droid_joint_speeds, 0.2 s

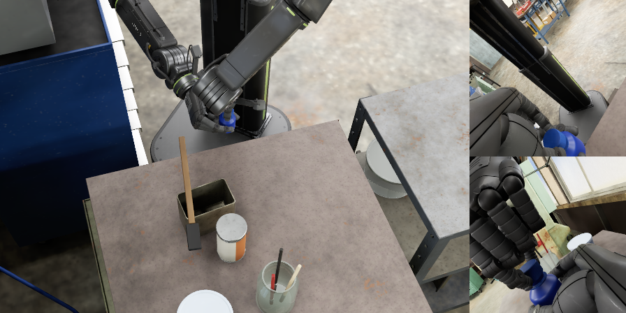R joints 28 -3 -69 63 5 0 100, 439 258 307, -15 95 -28, 99 16 0, 13, tips 14 20 105, 14 53 105, 5 39 51, -9 36 47, -19 35 42. L joints 97 38 -136 81 -43 74 43, 438 250 348, 0 1 -100, 91 41 0, 11, tips 13 -22 105, 13 -53 106, 6 -38 53, -8 -36 47, -18 -35 43. Torso joints 930. Camera 1146 614 1349, -50 -25 -83, -45 89 1

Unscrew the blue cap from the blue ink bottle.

[0.00, 0.00, 0.00, 0.00, 0.00, 0.00, 0.00, 1.00, 0.000, 0.000, 0.000, 0.000, 0.000, 0.000, 0.000, 0.000, 0.000, 0.000, 0.000, 0.000, 0.000, 0.000, 0.000, 0.06, 0.40, 0.00, 0.25, 0.27, -0.58, 0.80, 1.00, 0.000, 0.000, 0.000, 0.000, 0.000, 0.000, 0.000, 0.000, 0.000, 0.000, 0.000, 0.000, 0.000, 0.000, 0.000, 0.000]
